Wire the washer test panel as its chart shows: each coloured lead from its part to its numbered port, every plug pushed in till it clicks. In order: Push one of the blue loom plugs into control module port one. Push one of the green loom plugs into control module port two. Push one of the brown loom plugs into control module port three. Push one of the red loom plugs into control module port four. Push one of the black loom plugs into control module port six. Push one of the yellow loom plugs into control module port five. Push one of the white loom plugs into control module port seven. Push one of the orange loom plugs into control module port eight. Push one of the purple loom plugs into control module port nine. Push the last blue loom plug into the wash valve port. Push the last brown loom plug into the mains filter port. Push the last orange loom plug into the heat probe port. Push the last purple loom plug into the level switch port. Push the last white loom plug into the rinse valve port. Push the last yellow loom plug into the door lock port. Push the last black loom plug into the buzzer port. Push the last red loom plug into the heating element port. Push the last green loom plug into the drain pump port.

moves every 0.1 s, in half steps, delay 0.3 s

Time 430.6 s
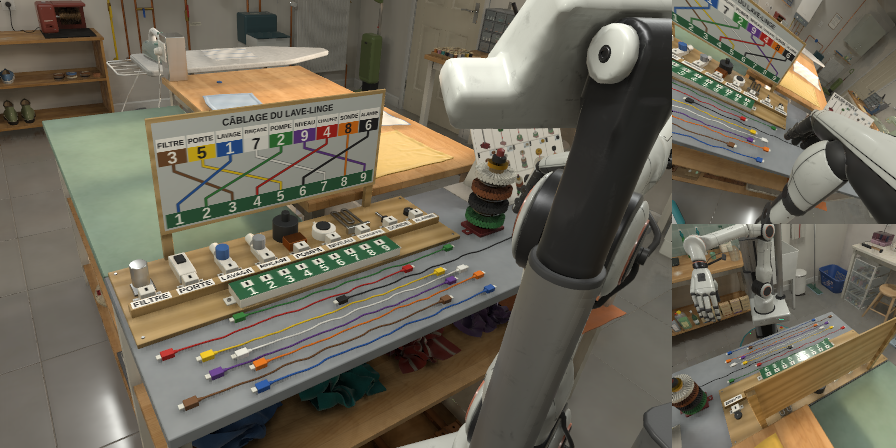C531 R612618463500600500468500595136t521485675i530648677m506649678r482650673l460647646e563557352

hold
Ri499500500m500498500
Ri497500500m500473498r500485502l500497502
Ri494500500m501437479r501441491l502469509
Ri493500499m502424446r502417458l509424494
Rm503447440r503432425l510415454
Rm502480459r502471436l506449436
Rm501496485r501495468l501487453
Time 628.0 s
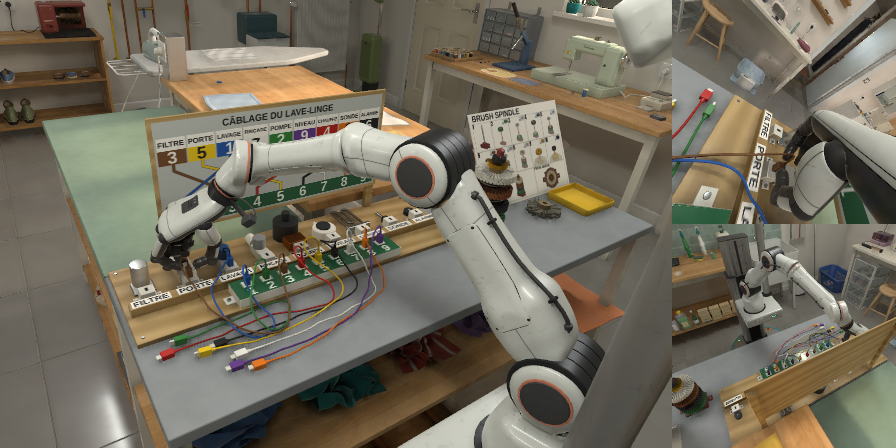C531 R429667476492598517406499465006t524547655i525587657m509562605r486557594l470555585e540573419

R503500500499500499500
hold
hold
hold
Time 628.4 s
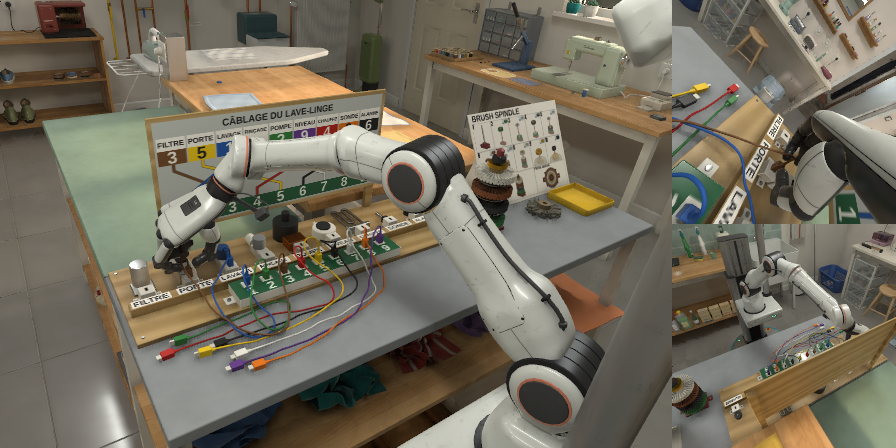C531 R428667475487597520417500444006t524547655i525587657m509562605r486557594l470555585e539576422

Ri500499499
hold
R501508499
R500516497t500503500i500497500
R500514497t500505500i500496500
R501506499i500496501
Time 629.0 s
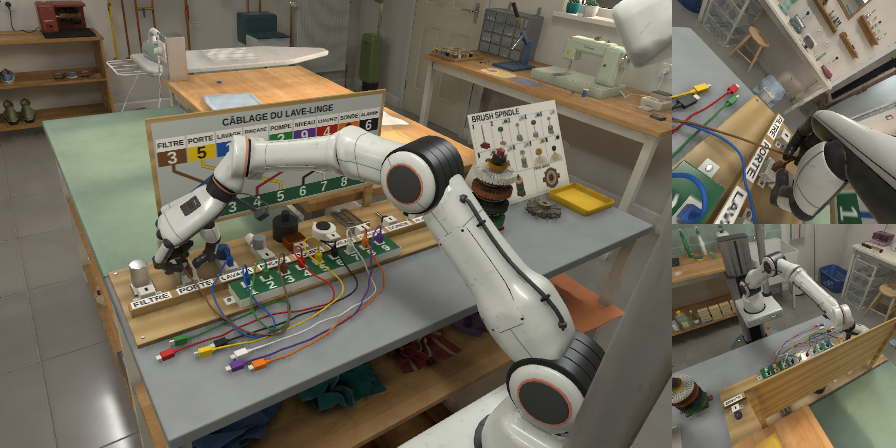C531 R428667475488597519417500445006t524547655i525587656m509562605r486557594l470555585e538576422

R503502500t500498500i501495500
Ri501495500
Rt500498500i501495500
Ri500495500
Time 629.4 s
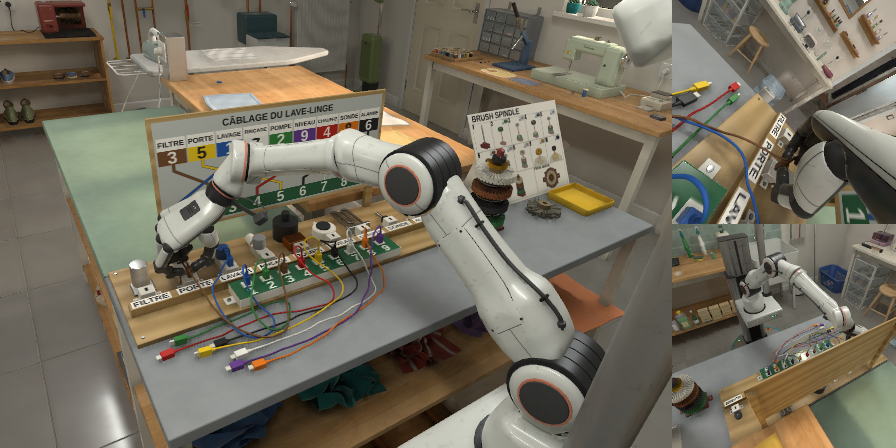C531 R428669475488597519417500445001t524550655i525583657m509562605r486557594l470555585e538577422

Rt501506498i501495498
Rt502516493i503487492m500500497r500500496l500501497
Rt503525488i504479486m500500495l501500496
Rt503526487i504477485r500500496l501501496
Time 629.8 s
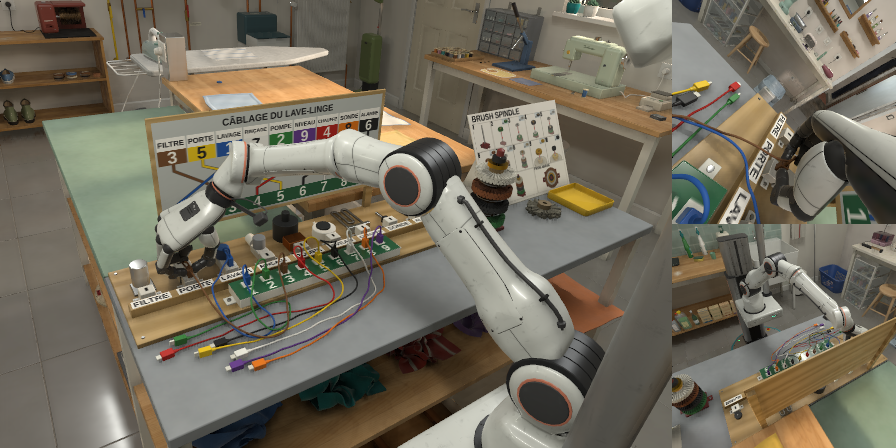C531 R428670475488597519417500445002t524547655i526578657m509562605r486557594l470555585e538577422

Rm500500495r500500496l501501496
Rm500500496r500500496
Rm500500496r500501496l500501497
R501492501m500500496r500501496l500501497
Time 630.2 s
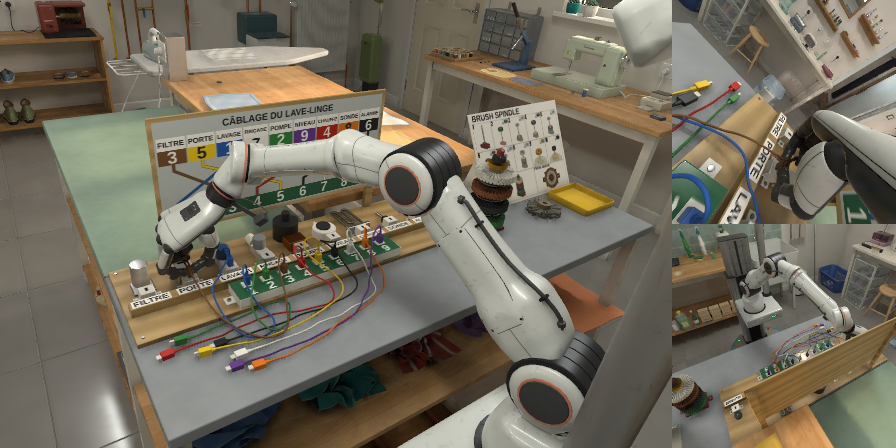C531 R428670475488597519417500445000t524550654i527577657m509562600r486557589l470556580e538577422

R501482501
R501472501t504526486i505476484m500500496r499501496l500501497
R503468500m500500496l500501497
R494464489
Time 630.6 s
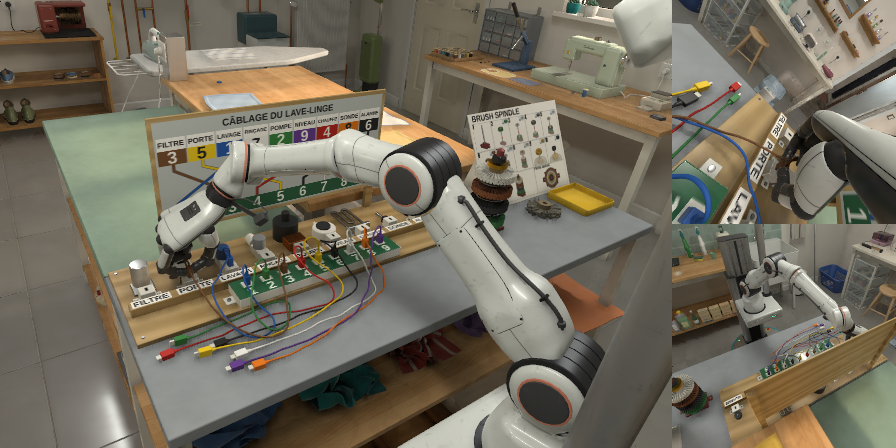C531 R428670475488597519417500445000t524550654i526577657m509562595r486558585l470558576e538577422

R483450475m500502498r500502498
R470456465
R458476462
R451496467
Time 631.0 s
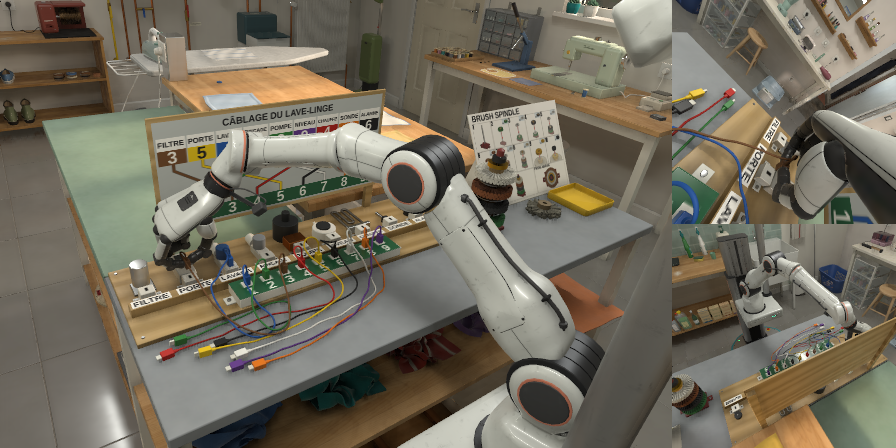C531 R426662474487597519417500445000t523551654i527578657m509562590r486559581l469559573e538576421

R450502468
R464502476
R486498489
hold
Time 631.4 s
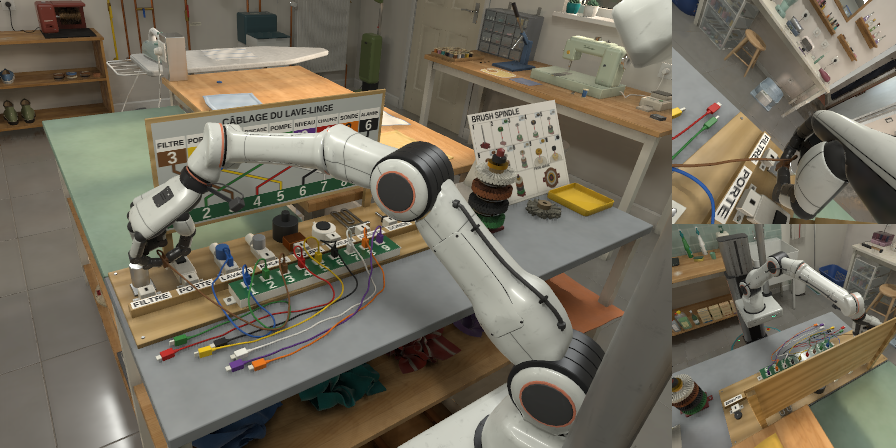C531 R418658467488597519417500445000t523551654i527578657m509564589r486560580l469559573e534578418

R503496500
hold
hold
R503498500499500501500
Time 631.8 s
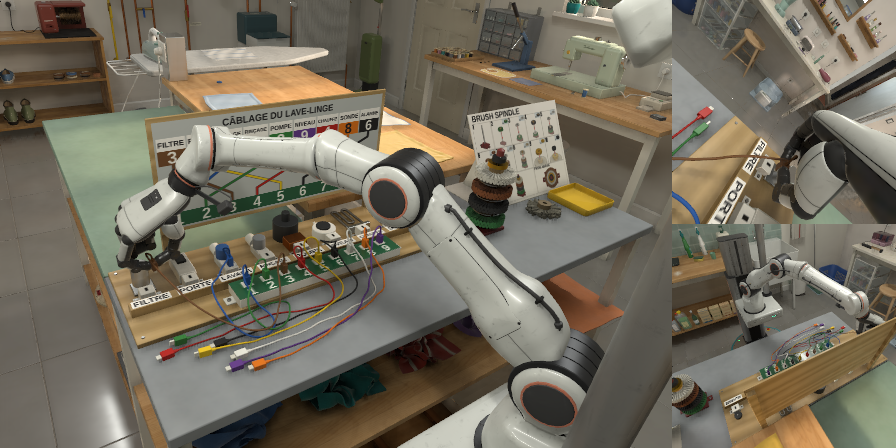C531 R413658464488597519417500445000t523551654i527578657m509564589r486560580l469559573e531580418

R497506500492504500500
R492516500484508499500
R490522499482510499500
R490522499482510499500
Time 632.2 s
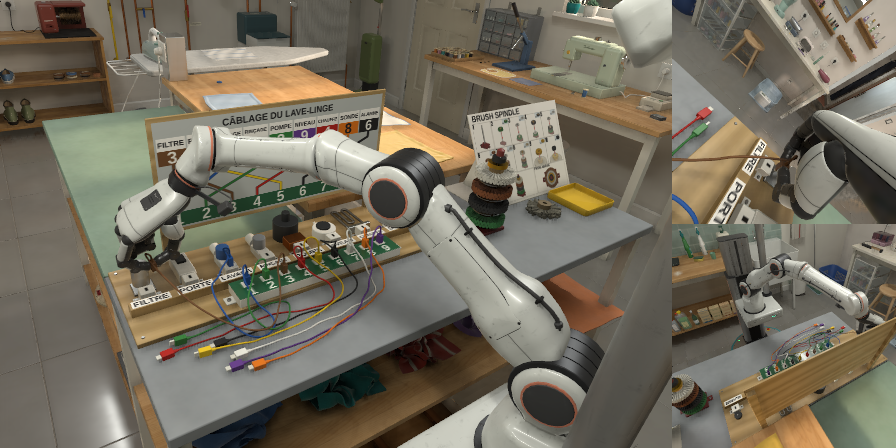C531 R413659464487598518417499445000t523551654i527578657m509564589r486560580l469559573e531580418

R489520497482510502500
R489520497483510500500
R493516499489506500500
R497514500496502501500
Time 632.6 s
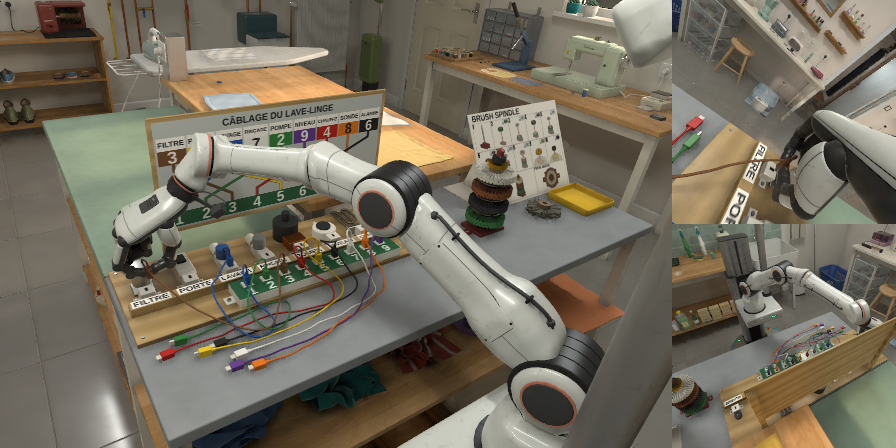C531 R410664463490599505413493452000t523551654i527578657m509564589r486560580l469559573e528587421

R499510501
R497506500
R499508499
R501510499
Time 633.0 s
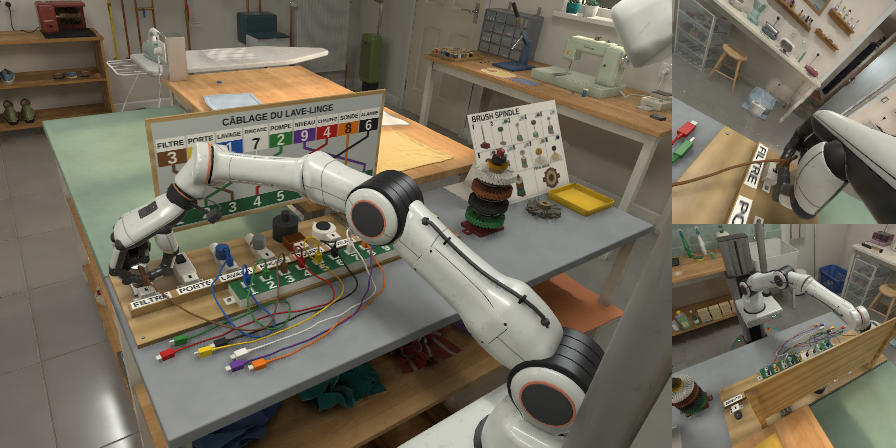C531 R408668463490599498411490456000t523551654i527578657m509564589r486560580l469559573e526593424

R504510499
R504514499
R504514499
hold
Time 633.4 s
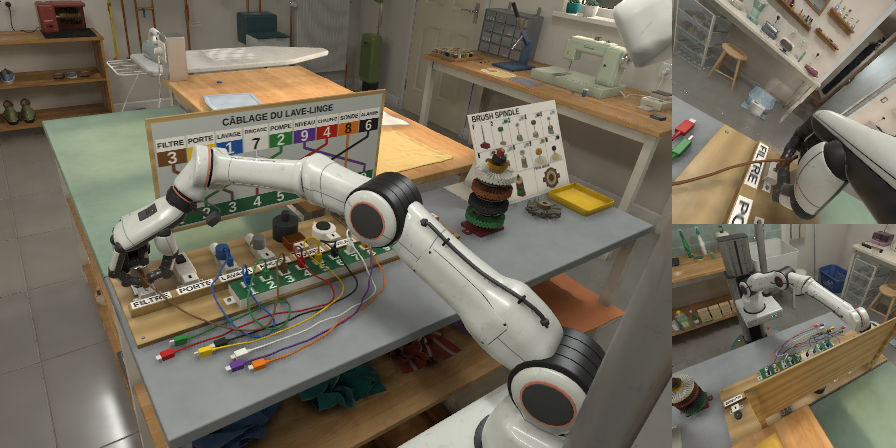C531 R408669463489599499411490456000t523551654i527578657m509564589r486560580l469559573e526594424

hold
R503510500
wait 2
R503508500499502501500
R503506500499506501500
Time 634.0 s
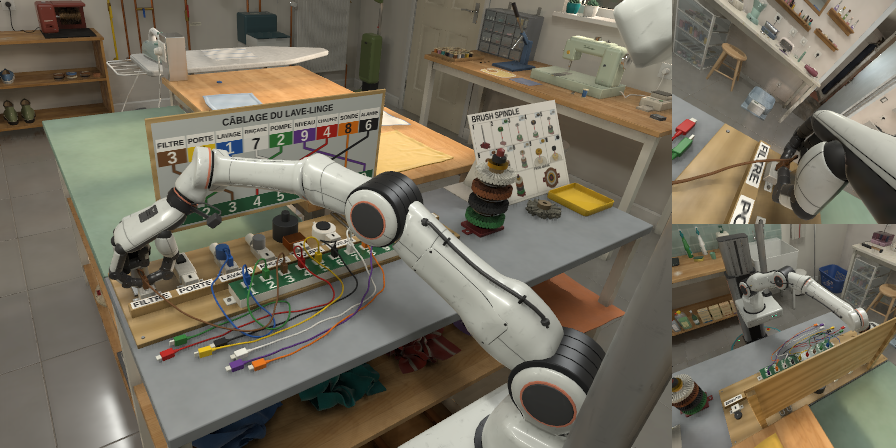C531 R408670463489599498411490456000t523551654i527578657m509564589r486560580l469559573e526593424

R504510499499504501500
R504516499
R503522500
R503526500
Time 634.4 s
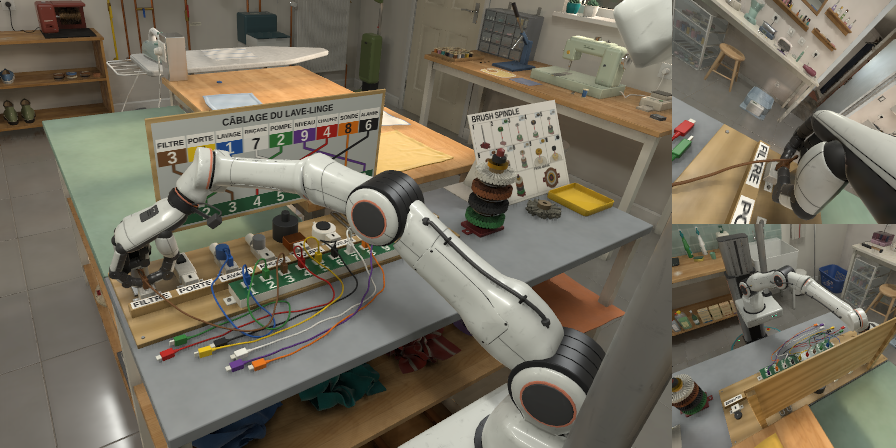C531 R408670463489599498410489458000t523551654i527578657m509564589r486560580l469559573e526592424

R504526499
R504526499
hold
hold
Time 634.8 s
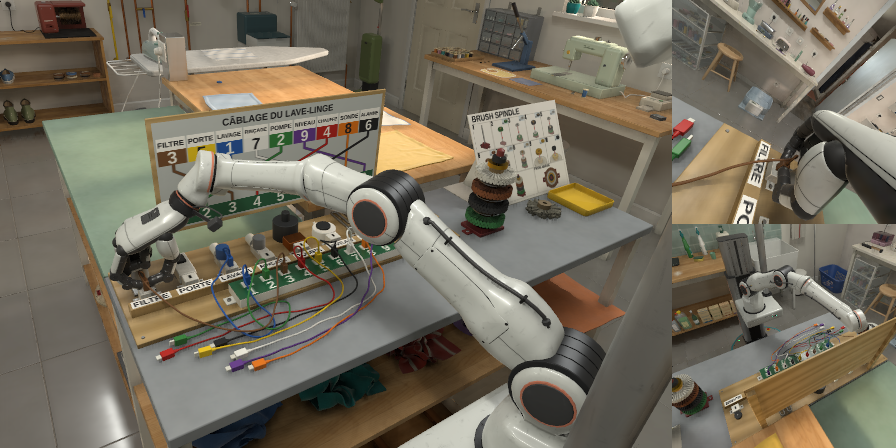C531 R408671463488599497410488458000t523551654i527578657m509564589r486560580l469559573e526592424

hold
R503510500t502513495i502487493
R503498500t501500500i500499500
R501492501t500499500i500501500
R501490501t500498500i500502500
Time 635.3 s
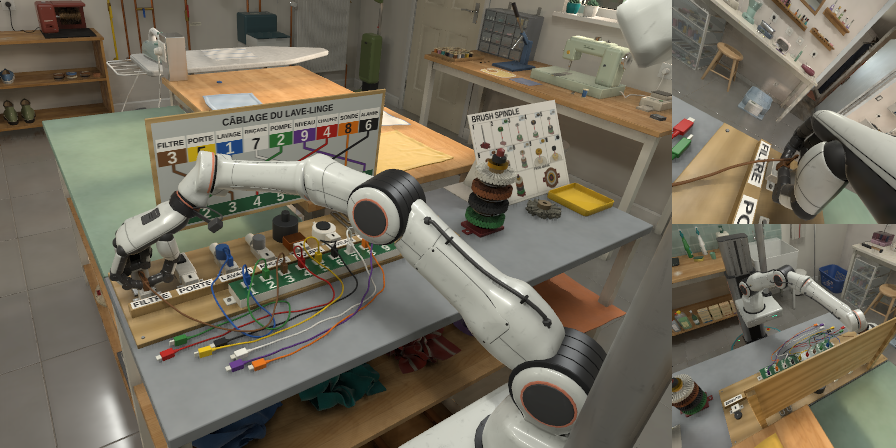C531 R408671463488599498410488458000t523551654i527578657m509564589r486560580l469559573e526592424

R500488500t500498499i500502499
R500486497t500498499i500502499
R499488496t501491502i499511500m500498506r500500504l500499502
R496486496t501486500i498515500m500499508r500498505l501497508
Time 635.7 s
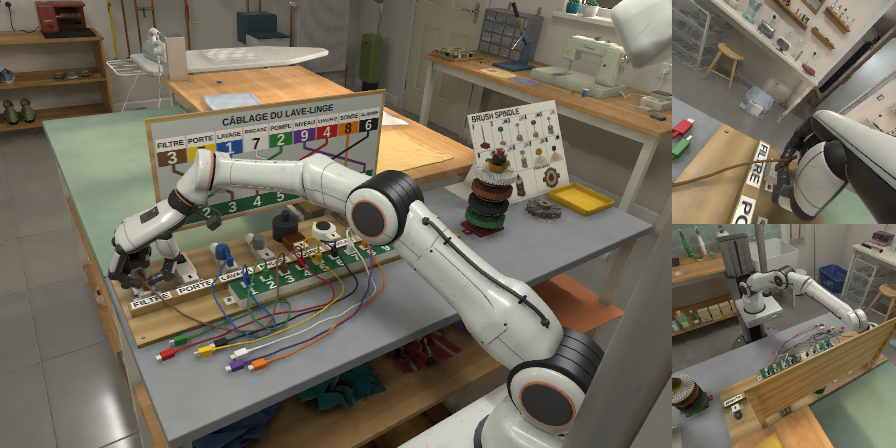C531 R408671463488599498410488458002t523548654i526580657m509564589r486560580l469559573e526593424

R496486496t499482506i497518500m500500508r500496506l500499506
R496486496t495489507i497513503m499500508r500498507l500499503
R494486494t499496504m499499507r500499506l500500502
R491484494t501501499m500499506r500501505l501500502
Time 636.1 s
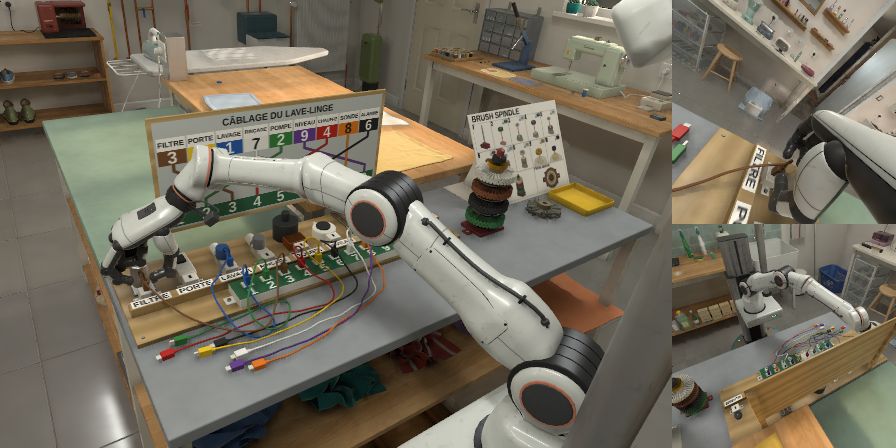C531 R406668462488599498410488458020t523536655i525593657m509563596r486559584l469556578e526593424

R490482493r500500503l501500502
R490476493r500500503l501500502
R490444490500504500500l500500502
R493418490500510500500t501502496i501497497l501499503
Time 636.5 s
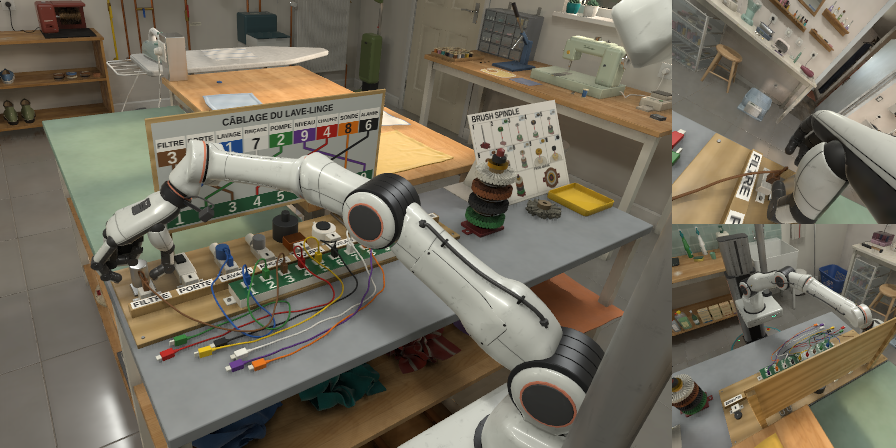C531 R404665461488599498410488458032t522529659i523603660m509562605r486557591l469557581e525594423

R504436487503520500500t501508496i501492497
R515476487501530499500t502512497i502489498
R521496487501534499500i501494499
R525498488501540499500i501495500
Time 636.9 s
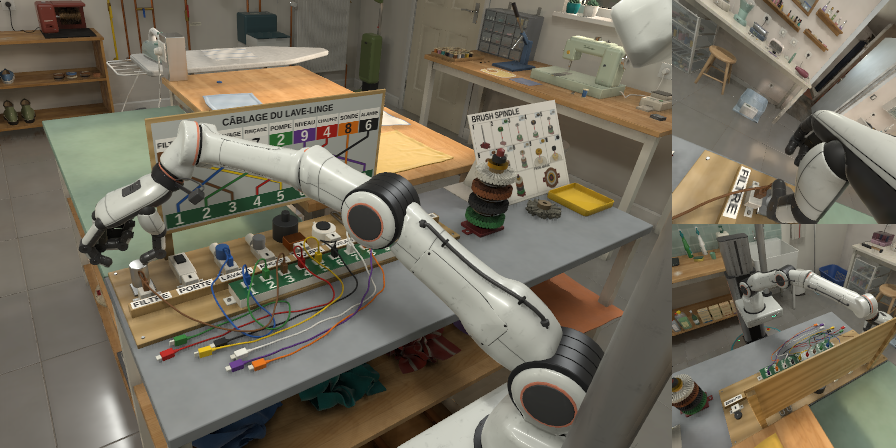C531 R402655460488599498409488461030t523530657i523602659m509562605r486557594l470556583e525593422

R531498485501546499500t500497500i500499500
R532498484503548497500t500502498i501493497m500500498r500501498l500500498
R531500485504546496500t500499500i500499500m499500500r499500500l500500501
R527500484504542496500t500503499i500497499l500500501
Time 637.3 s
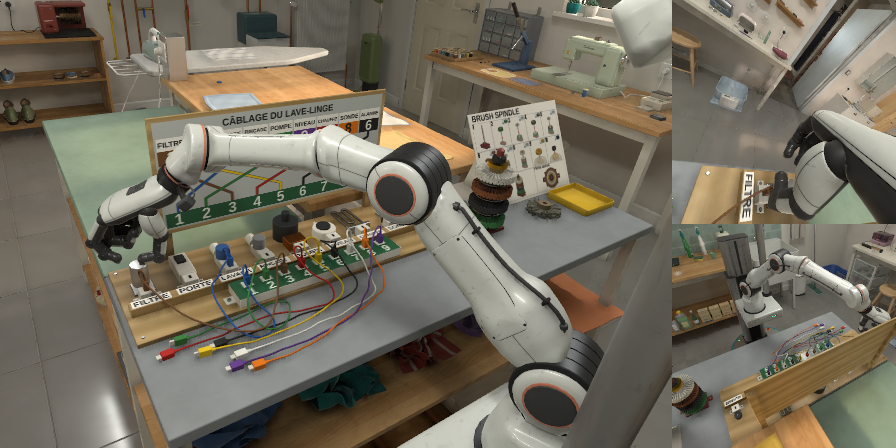C531 R406652457490599501401490491013t525542655i525592657m509562605r486557594l470555584e533576413

R525500486503540497500t501508498i501493498m500500497r500500497l500501498
R524498487503538497500t500501501i500501501m500500501r501500500l501500500
R525500488504538496500r500500501l500500501
R525500488504536496500r500500502
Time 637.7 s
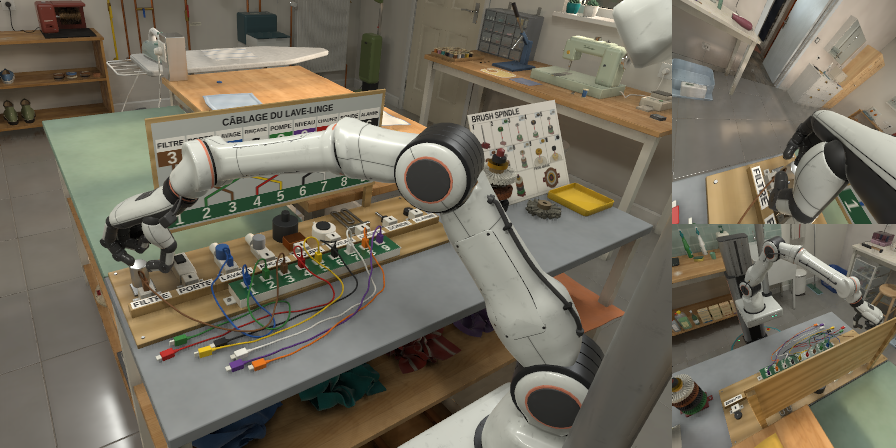C531 R412652454493600505404492525011t525543654i525588656m508562605r485557594l470555585e540565404

R525500486503540497500i499502500
R527498487503544497500
R528500485504546496500l501500500
R532500484503552494500
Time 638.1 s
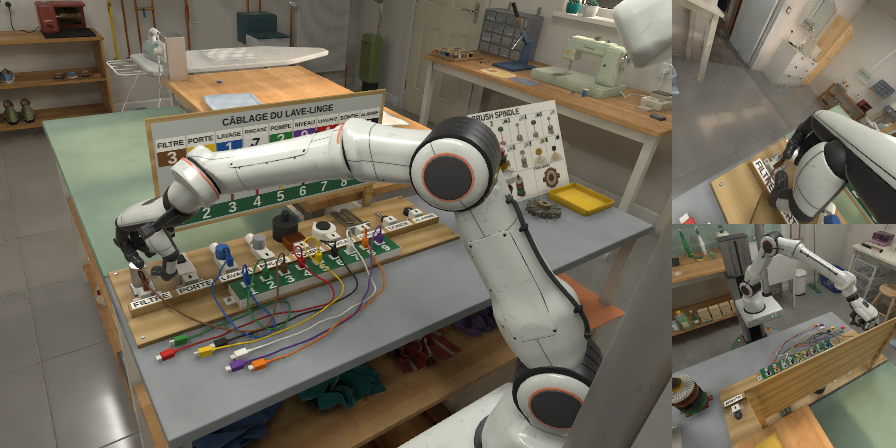C531 R417652451495600507414493551011t525543655i525590657m509562606r486557594l469556585e544561398

R535500481500562494500
R536498480500564494500
R536502480500562494500
R538502478500564494500
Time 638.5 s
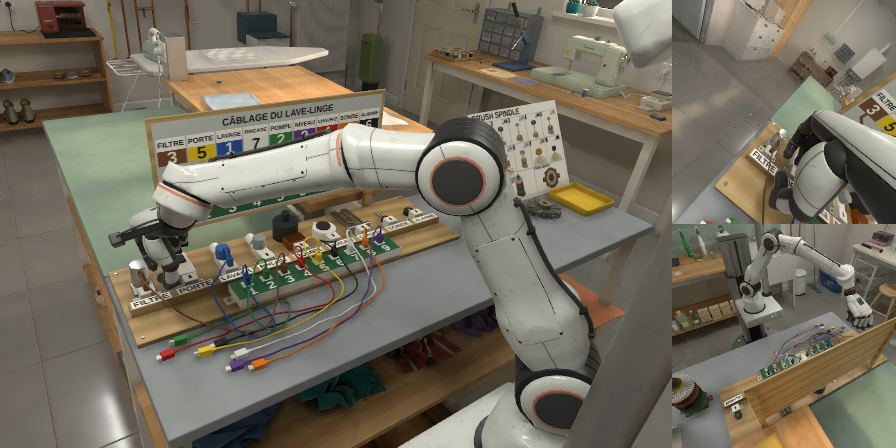C531 R424652448500600507440494580012t525543655i525591657m509562606r486557594l470556585e544560393

R538502478498564493500
R538502478497564494500
R538504478497564494500
R536504480496562493500
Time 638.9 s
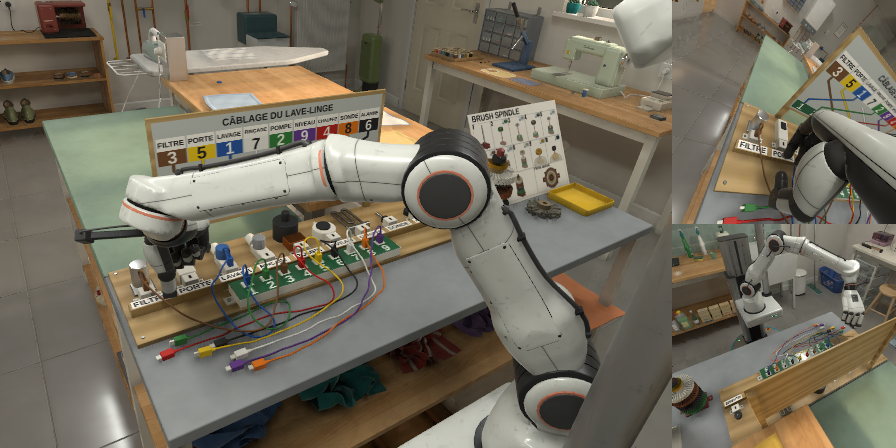C531 R432652443504600505484496599012t525543655i525591657m509562606r486557594l470556585e539562389

R536506480494562492500
R538508478493564493500
R536510477493564493500
R536512480491562494500
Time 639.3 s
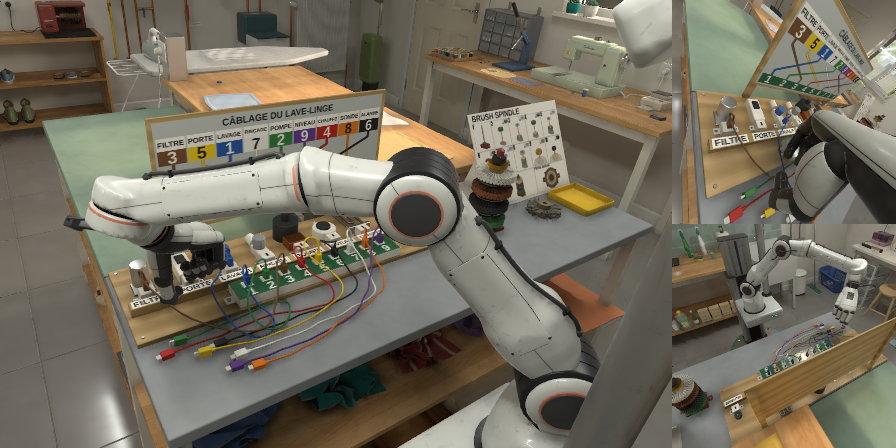C531 R439653439507600500531498595012t525543655i525591657m509562606r486557594l470556585e531569388

R536516480490564493500
R537516483489564494500
R535516481490564496500
R537514483490562496500
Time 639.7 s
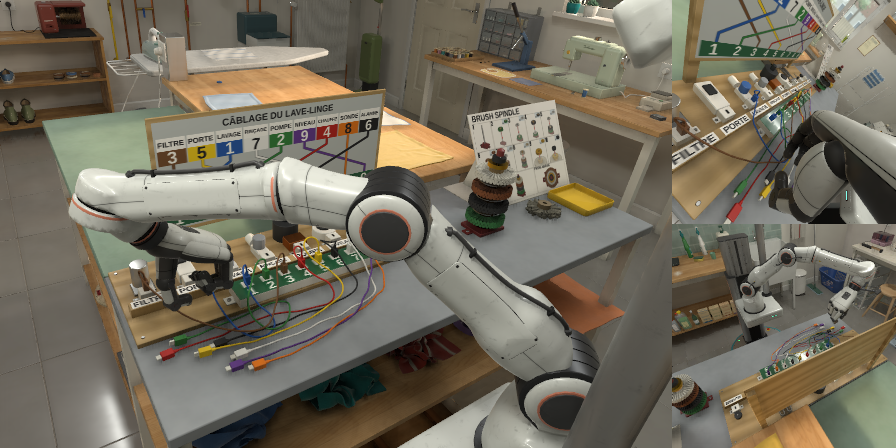C531 R447655434507599492572501570012t525543655i525591657m509562606r486557594l470556585e524577391

R536516480489562497500
R538516481489562500500
R541512481489564503500
R541512481489562503500
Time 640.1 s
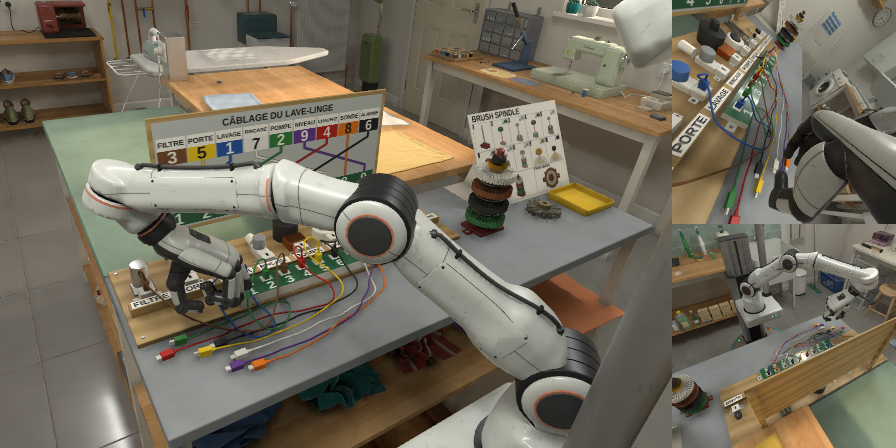C531 R453658430502599484596502528012t525543655i525591657m509562606r486557594l470556585e521582397

R539512482489562503500
R539514482489562503500
R539518482487562507500
R539526482486560512500
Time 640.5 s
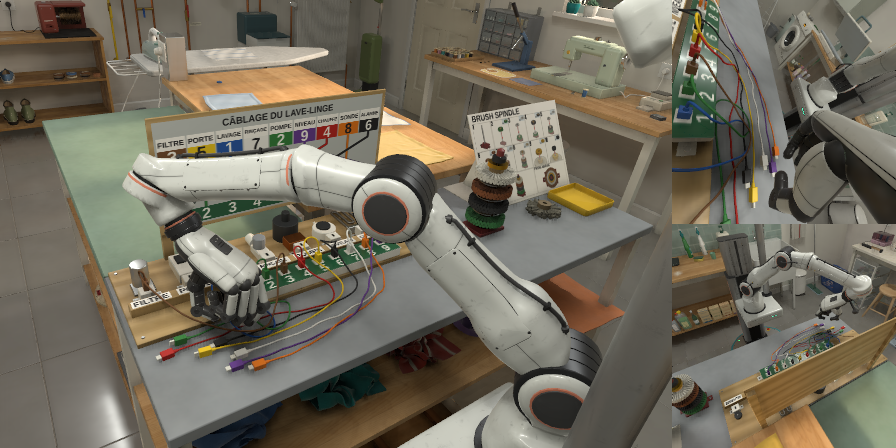C531 R460661426492598480599505486012t525543655i525591657m509562606r486557594l470556585e527577403

R539532482486560514500
R538536484485560516500
R535536484485558516500
R525522491490538510500
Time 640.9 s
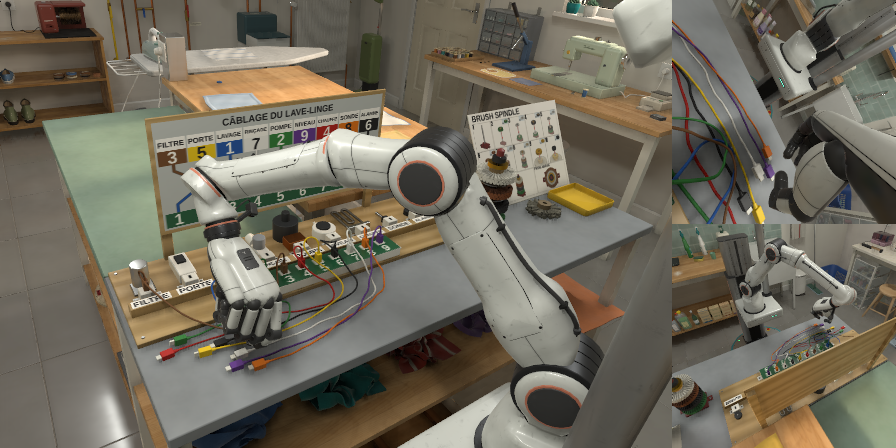C531 R467667422475595480578507438012t525543655i525591657m509562606r486557594l470556585e538567405

R511504497
hold
R503498500499500501500
hold
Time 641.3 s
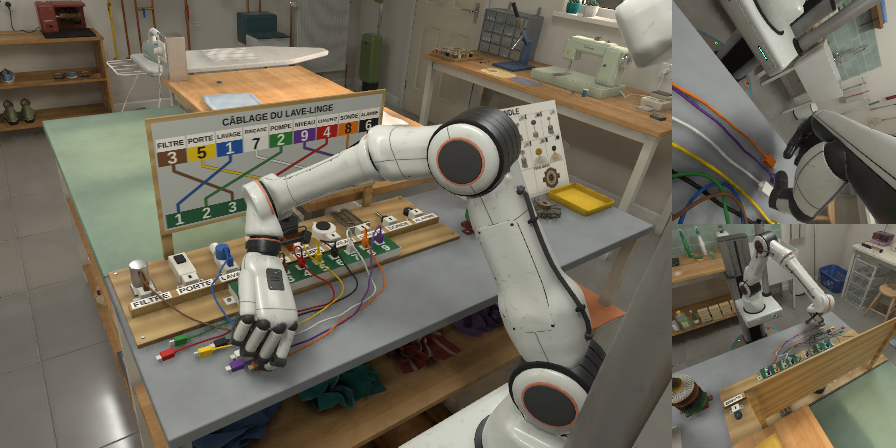C531 R472673419461591484552507415012t525543655i525591657m509562606r486557594l470556585e550559405

hold
R507516498500504500500
R513530498500506500500
R511532497500506500500
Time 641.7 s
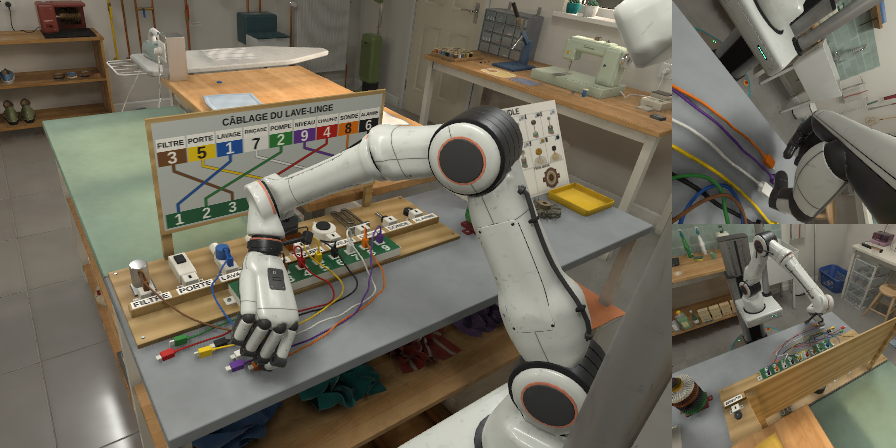C531 R472673419461591484551507414012t525543655i525591657m509562606r486557594l470556585e551559405

R507522498t500503500i501497500
R504514499t500505500i501495500
R503506500
Rt500503500i500495500
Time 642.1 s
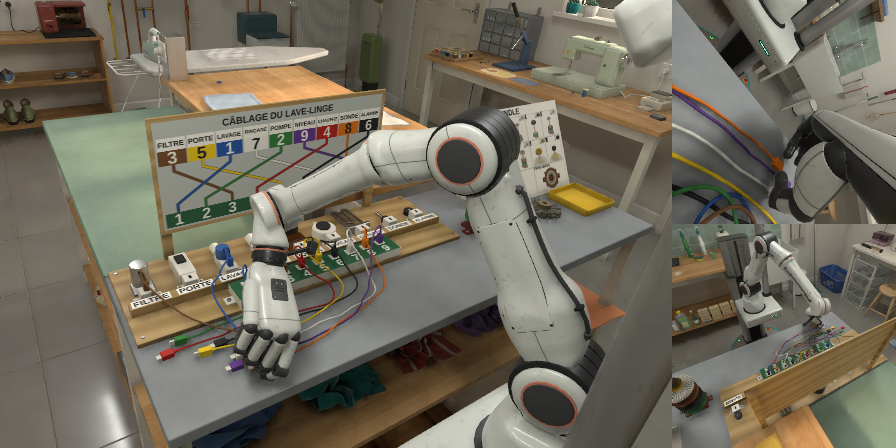C531 R473679419460591485548507413012t525543655i525591657m509562606r486557594l470556585e551559406

Rt500502500i500495500
Rt500502500i500495500
Rt500503500i500495500
Rt500500499i500499499
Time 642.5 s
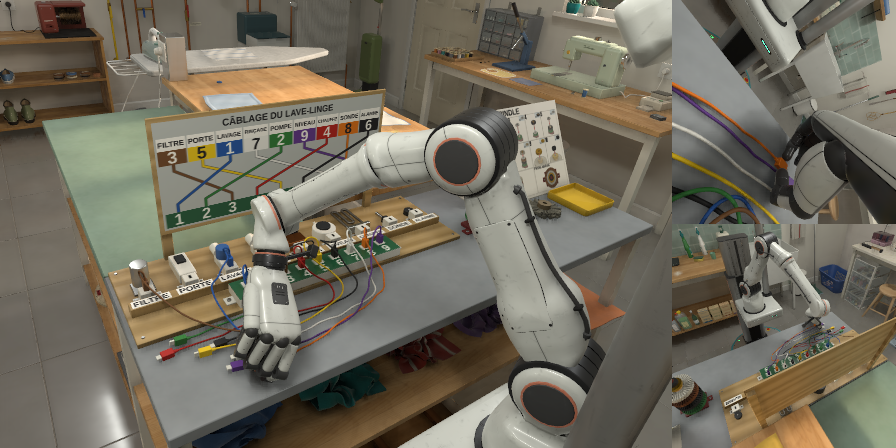C531 R474680419460591485548507413004t524548655i525585657m509562606r486557594l470556585e550560406

Rt501504498i501496498m500500498r500500498l500500498
Rt501507497i501493497m500499495r500500496l501500496
Rt501506498r500500496
Rt500504499i500496499m500500495r500500496l501501496
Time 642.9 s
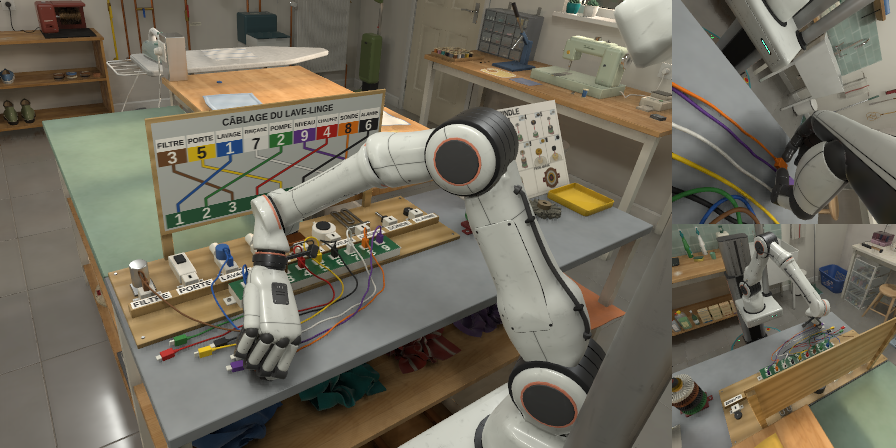C531 R474680419460591486548507413002t524548655i525582657m509561605r486557594l470556585e550560406

Ri501496498m500500495r500500496l501501496
R503498500499498501500m500500496r500500496
R506486500499488501500t501505498i501495498m500500496r500501496l500501497
R510474498500476500500t500504499i500497499m500500496r500501496l500500497
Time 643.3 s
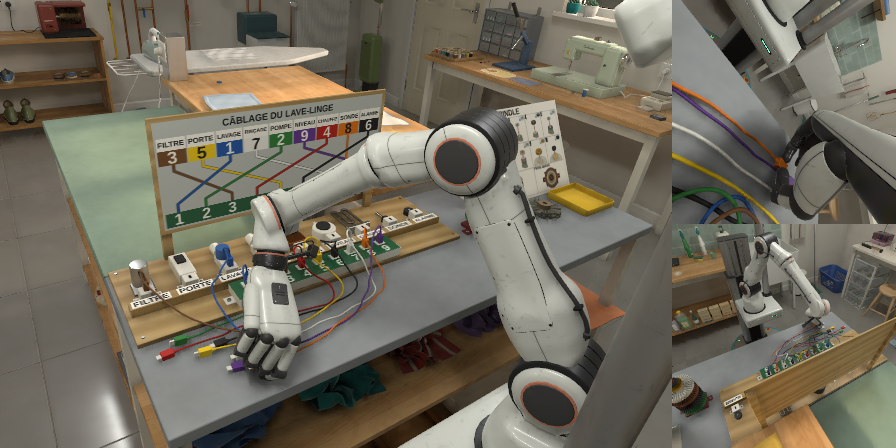C531 R474680419460591485548507413001t524549654i526581657m509561600r486557589l470556580e550560406

R514478497500460497500i500496498m500501497l500501498
R518488496500446497500t501505498m500502498r499502498l500501498
R520496494499440496500i501495498m500502498r499502498
R520494494499438496500t501506497i501494497m500502498r499502498l500501498
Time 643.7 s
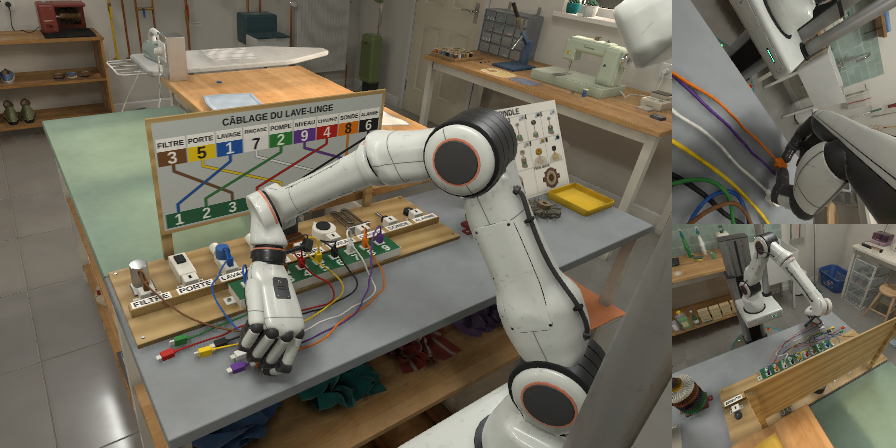C531 R475677418462590480559507420001t524549655i526581657m509561593r487557584l470557575e550560406

R521496495499436496500t500507497m500501498r500502498
R521496495499438496500i501493496r500502498
R520496494501438496500m500500499
R520496494501438496500m500500499
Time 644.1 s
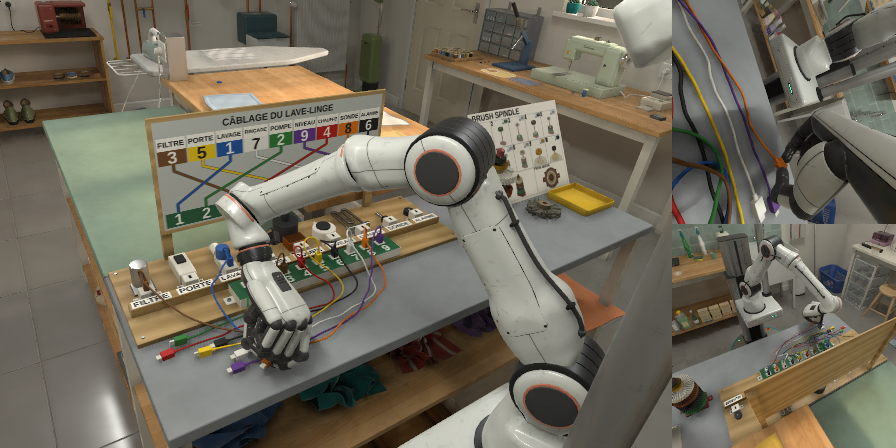C531 R480676417476590465589505454002t525549655i526581657m509564591r486560581l469559573e544564406

R521496493501436496500
R521496495503438494500
R521494495503436494500
R523496497503436497500
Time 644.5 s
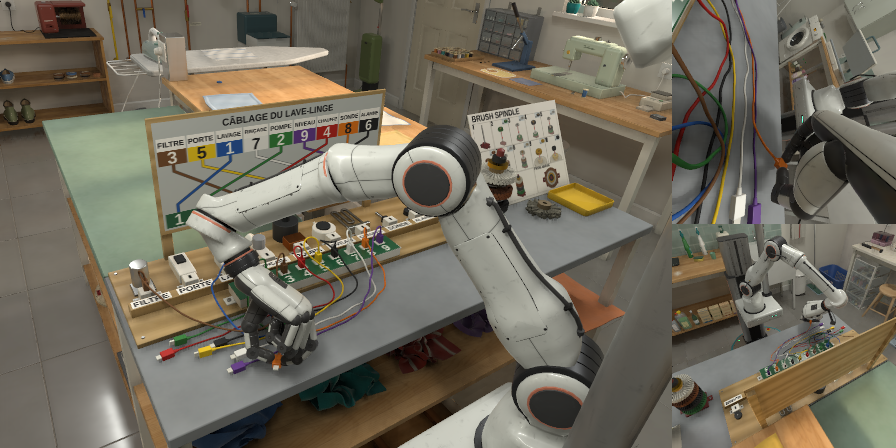C531 R485675416497590457600504500002t524549654i526581657m509564589r486561580l469559573e539565402

R523498500503438497500
R523498503504436496500
R521500507504438496500
R523500508504438499500
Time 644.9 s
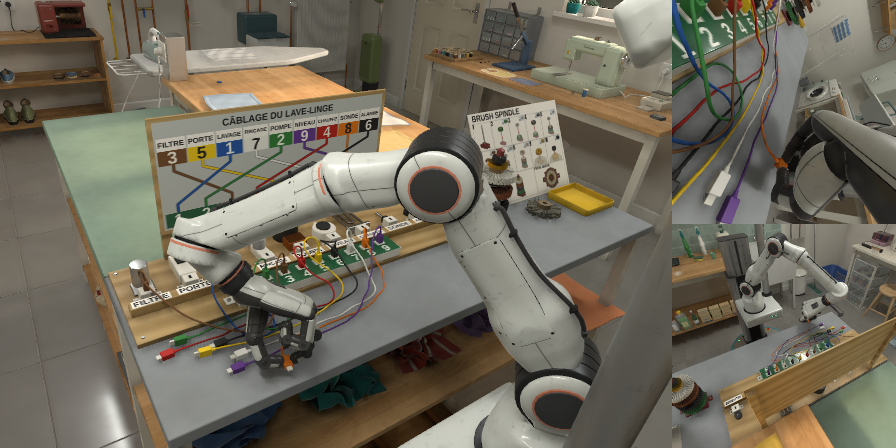C531 R491675415518591462589502546002t524549654i526581657m509564589r486561580l469559573e539564395

R524502512504438499500
R524502512504438499500
R523502514504436499500
R523502514506438500500
